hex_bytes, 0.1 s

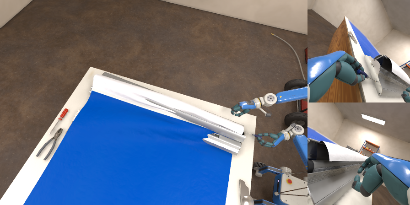R 535 1093 588, -54 81 -24, -84 -54 7, 2, tips 18 34 106, 18 60 108, 7 43 74. L 692 1141 464, -92 12 37, 35 -17 92, 7, tips 15 -36 124, 24 -59 125, 6 -56 125. Base. Camera 1161, 3 85 52, 100 -4 0

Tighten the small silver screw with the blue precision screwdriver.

800800800800800800F9880080080080080080080080080080080080081F81CACDFFF800800800800800800800800800800800800
